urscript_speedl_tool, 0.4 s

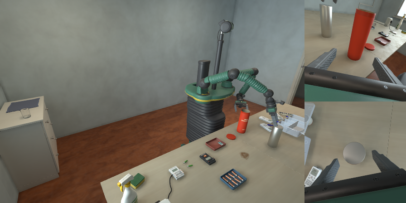R 1036 749 1208, 33 91 -26, -62 0 -79, 91. L 953 841 1592, -29 31 -91, -95 0 30, 101. Base. Camera 981, -1 41 91, 100 2 0

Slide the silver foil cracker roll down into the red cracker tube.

speedl(in_tool([0.002, -0.001, 0.063, 0.01, 0.01, -0.02]), a=5) # right
rq_move(58) # right
speedl(in_tool([0.042, 0.015, 0.154, 0.00, 0.00, 0.00]), a=5) # left
rq_move(21) # left
set_base([0.000, 0.000, 0.000])
